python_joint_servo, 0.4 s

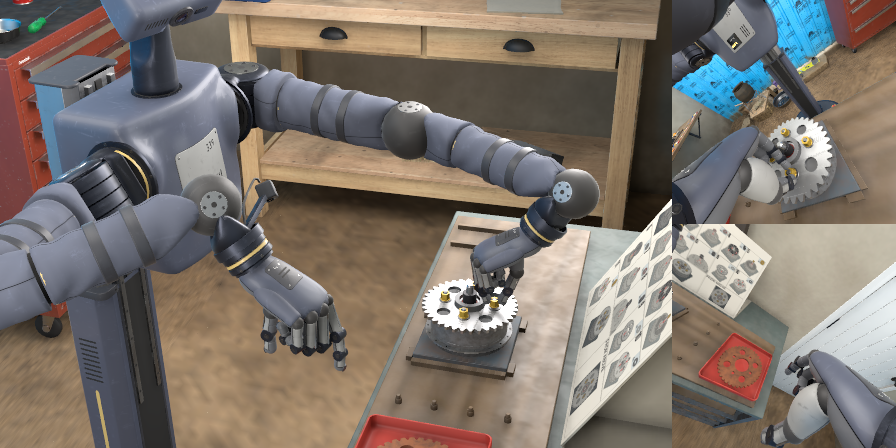R joints 120 80 -100 127 78 -77 48, 460 -324 1102, 0 0 -100, 100 0 0, 56, tips 15 -1 125, 15 95 126, 6 44 74, -10 40 65, -22 39 59. L joints 89 -1 -96 22 120 -115 -136, 587 81 970, -1 -1 -100, 96 29 -1, 1, tips 16 -35 124, 16 -57 125, 6 -44 63, -10 -42 56, -22 -41 51. Torso joints 691. Base. Camera 939 -1208 1826, -38 79 -48, 91 42 -4
right.servo_j([2.090, 1.404, -1.748, 2.211, 1.366, -1.341, 0.833])
right.gripper.move(0.056)
right.move_thumb(0.015, -0.001, 0.125)
right.move_index(0.015, 0.095, 0.126)
right.move_middle(0.006, 0.044, 0.074)
right.move_ring(-0.010, 0.040, 0.065)
right.move_little(-0.022, 0.039, 0.059)
left.servo_j([1.546, -0.017, -1.671, 0.378, 2.102, -2.007, -2.370])
left.gripper.move(0.001)
left.move_thumb(0.016, -0.035, 0.124)
left.move_index(0.016, -0.057, 0.125)
left.move_middle(0.006, -0.044, 0.063)
left.move_ring(-0.010, -0.042, 0.056)
left.move_little(-0.022, -0.041, 0.051)
torso.move(0.691)
base.move(0.000, 0.000, 0.000)

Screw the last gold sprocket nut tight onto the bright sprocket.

right.servo_j([2.090, 1.405, -1.748, 2.214, 1.365, -1.341, 0.835])
right.move_index(0.015, 0.096, 0.126)
right.move_middle(0.006, 0.044, 0.073)
right.move_ring(-0.010, 0.040, 0.066)
right.move_little(-0.021, 0.038, 0.059)
left.servo_j([1.557, 0.031, -1.676, 0.464, 2.134, -1.959, -2.274])
left.gripper.move(0.000)
left.move_thumb(0.016, -0.036, 0.124)
left.move_index(0.016, -0.056, 0.125)
left.move_little(-0.022, -0.042, 0.051)
torso.move(0.692)
